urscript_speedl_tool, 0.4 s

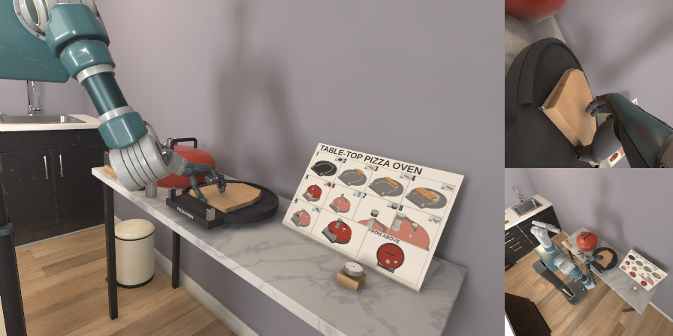R -104 363 946, 58 79 -20, 65 -30 70, 64, tips 14 7 124, 24 86 125, 7 85 125, -10 40 66, -22 40 59. Base. Camera 1284, 2 26 96, 100 -9 0

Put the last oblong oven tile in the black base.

speedl(in_tool([-0.058, -0.012, -0.085, 0.00, 0.00, 0.00]), a=5)
rq_move(95)
set_thumb([0.000, 0.000, 0.000])
set_index([0.000, 0.000, 0.000])
set_middle([0.000, 0.000, 0.000])
set_ring([0.000, 0.000, 0.000])
set_little([0.000, 0.000, 0.000])
set_base([0.000, 0.000, 0.000])
